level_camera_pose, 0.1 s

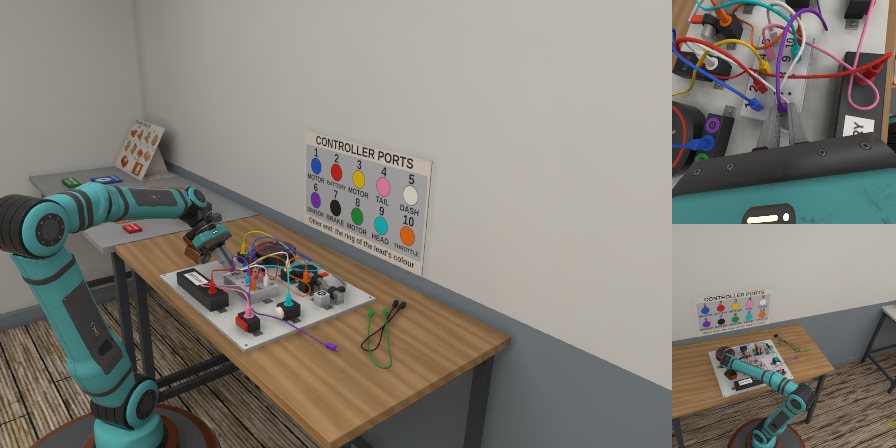R -304 648 1433, 57 76 -31, -47 0 -88, 12. Base. Camera 725, 1 33 94, 100 -3 0
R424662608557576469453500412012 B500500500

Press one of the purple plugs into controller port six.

R424664608557576469453500412000
